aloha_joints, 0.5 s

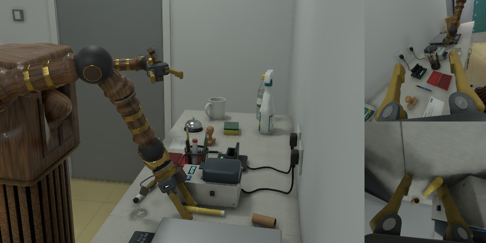R joints 111 -10 22 90 65 26 -57, 556 -54 19, 51 0 -86, 0 100 0, 59. L joints 126 114 58 98 -19 -67 91, 367 463 286, 57 -81 -8, -82 -57 -6, 100. Torso joints 505. Camera 776 -1144 655, -20 93 -32, 98 21 -1
[2.192, 1.988, 1.012, 1.718, -0.336, -1.169, 1.590, 1.00, 1.934, -0.178, 0.387, 1.573, 1.128, 0.459, -0.988, 0.59, 0.505]

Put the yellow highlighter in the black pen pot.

[2.193, 1.986, 1.011, 1.717, -0.335, -1.167, 1.591, 1.00, 1.926, -0.176, 0.386, 1.566, 1.124, 0.458, -0.983, 0.00, 0.505]
